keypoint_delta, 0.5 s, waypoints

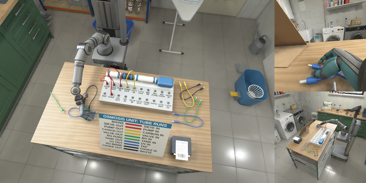R -307 1180 387, 73 62 -30, -38 0 -93, 16, tips 15 20 105, 13 60 105, 6 36 62. Base. Camera 1191, 2 89 45, 100 -2 0

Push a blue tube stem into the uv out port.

R500502500502501504498500496t493497499i500500500m500500500 B500500500
